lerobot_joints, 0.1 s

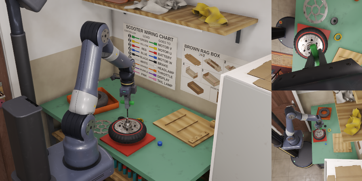R joints -18 30 97 0 53 -102, 449 128 188, 0 0 -100, 86 50 1, 15. Torso joints 552. Base. Camera -595 -1011 1060, 62 64 -45, 72 -70 -1
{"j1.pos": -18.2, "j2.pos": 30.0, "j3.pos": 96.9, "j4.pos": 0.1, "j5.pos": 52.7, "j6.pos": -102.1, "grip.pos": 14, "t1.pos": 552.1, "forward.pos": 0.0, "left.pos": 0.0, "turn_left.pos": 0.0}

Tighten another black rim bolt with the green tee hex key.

{"j1.pos": -18.3, "j2.pos": 30.4, "j3.pos": 96.5, "j4.pos": 0.2, "j5.pos": 52.9, "j6.pos": -130.5, "grip.pos": 0, "t1.pos": 552.1, "forward.pos": 0.2, "left.pos": -0.1, "turn_left.pos": 0.0}
